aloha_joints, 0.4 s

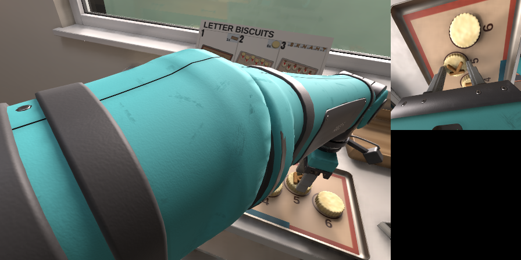R joints 32 4 102 0 74 -120, 594 -328 34, 0 0 -100, -100 3 0, 50. Camera 204 -164 448, 73 21 -65, 32 -95 4
[0.551, 0.066, 1.789, 0.000, 1.287, -2.092, 0.45]

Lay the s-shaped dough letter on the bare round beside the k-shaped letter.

[0.517, 0.037, 1.741, 0.000, 1.366, -2.050, 0.39]
